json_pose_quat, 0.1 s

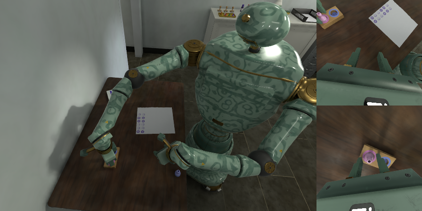R 618 -347 38, 0 -2 -100, -34 -94 1, 40. L 459 -155 110, -21 -58 -79, -94 34 0, 50. Base. Camera 778 32 816, -56 -38 -73, -58 81 3
{"right": {"position": [0.618, -0.347, 0.038], "rotation": [0.007, 0.985, -0.173, 0.001], "gripper": 0.040}, "left": {"position": [0.459, -0.155, 0.110], "rotation": [0.269, 0.544, -0.773, 0.187], "gripper": 0.050}, "base": [0.000, 0.000, 0.000]}

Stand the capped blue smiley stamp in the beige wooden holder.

{"right": {"position": [0.618, -0.346, 0.044]}, "left": {"position": [0.460, -0.150, 0.110]}}
